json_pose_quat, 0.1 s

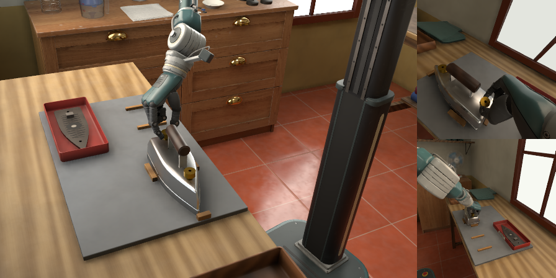R 481 -138 93, 0 31 -95, 100 2 0, 8, tips 14 31 124, 16 64 125, 7 44 67, -10 40 60, -21 40 54. Base. Camera 947 621 669, -51 -66 -55, -81 59 5
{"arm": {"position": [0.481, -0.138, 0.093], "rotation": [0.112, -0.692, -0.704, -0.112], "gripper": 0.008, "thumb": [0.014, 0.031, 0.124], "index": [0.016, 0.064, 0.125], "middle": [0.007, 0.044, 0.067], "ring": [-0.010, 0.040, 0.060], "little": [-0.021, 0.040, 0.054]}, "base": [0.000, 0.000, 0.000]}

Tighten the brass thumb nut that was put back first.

{"arm": {"position": [0.480, -0.138, 0.094], "rotation": [0.107, -0.728, -0.667, -0.118], "gripper": 0.000, "thumb": [0.020, 0.066, 0.107], "index": [0.023, 0.028, 0.106], "middle": [0.007, 0.044, 0.064], "ring": [-0.010, 0.041, 0.057], "little": [-0.021, 0.040, 0.052]}}
